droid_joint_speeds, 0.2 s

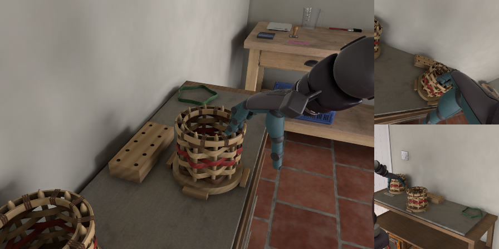R joints -44 -1 -3 109 -48 63 89, 440 161 202, 13 -6 -99, 86 -48 14, 96, tips 15 -11 123, 21 104 125, 4 105 126, -12 105 122, -28 101 104. Torso joints 581. Base. Camera 390 637 525, 31 -80 -52, -93 -36 1

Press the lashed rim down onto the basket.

[-0.01, 0.00, 0.01, -0.03, 0.01, 0.03, -0.02, 0.00, 0.000, 0.000, 0.000, 0.000, 0.000, 0.000, 0.000, 0.000, 0.000, -0.003, 0.005, -0.003, 0.000, 0.008, -0.005, 0.000, 0.000, 0.000, 0.00]
